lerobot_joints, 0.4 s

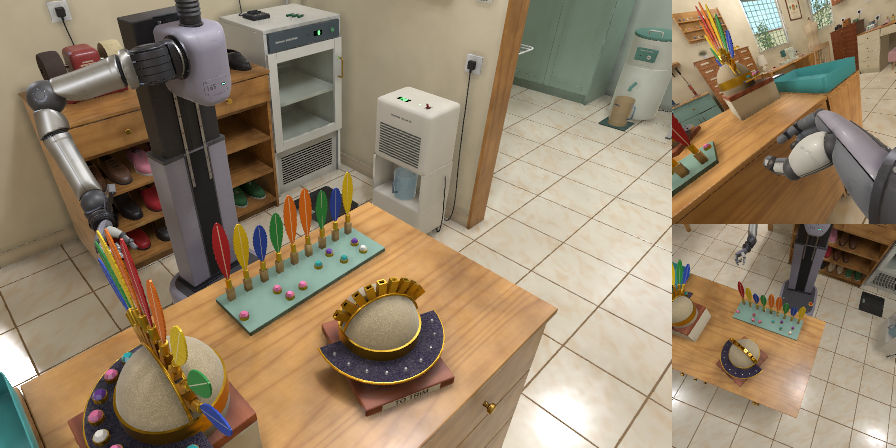R joints 101 123 21 102 -95 41 63, 280 -459 90, 88 34 -34, 36 -93 0, 13, tips 13 21 104, 13 57 105, 5 36 62, -9 33 55. Torso joints 809. Base. Camera 1283 -832 839, -53 62 -58, 77 64 -1
{"j1.pos": 101.3, "j2.pos": 123.3, "j3.pos": 20.7, "j4.pos": 102.2, "j5.pos": -95.2, "j6.pos": 41.0, "j7.pos": 63.0, "grip.pos": 16, "thumb_x.pos": 12.9, "thumb_y.pos": 20.9, "thumb_z.pos": 104.2, "index_x.pos": 12.8, "index_y.pos": 57.2, "index_z.pos": 105.2, "middle_x.pos": 5.1, "middle_y.pos": 36.4, "middle_z.pos": 62.3, "ring_x.pos": -8.5, "ring_y.pos": 33.3, "ring_z.pos": 55.2, "t1.pos": 809.4, "forward.pos": 0.0, "left.pos": 0.0, "turn_left.pos": 0.0}

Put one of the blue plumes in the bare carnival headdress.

{"j1.pos": 101.2, "j2.pos": 123.3, "j3.pos": 20.7, "j4.pos": 102.1, "j5.pos": -95.3, "j6.pos": 41.1, "j7.pos": 63.2, "grip.pos": 17, "thumb_x.pos": 12.8, "thumb_y.pos": 20.5, "thumb_z.pos": 104.6, "index_x.pos": 12.6, "index_y.pos": 57.5, "index_z.pos": 105.2, "middle_x.pos": 5.1, "middle_y.pos": 36.3, "middle_z.pos": 62.4, "ring_x.pos": -8.6, "ring_y.pos": 33.3, "ring_z.pos": 55.3, "t1.pos": 809.4, "forward.pos": 85.5, "left.pos": 72.1, "turn_left.pos": -2.6}
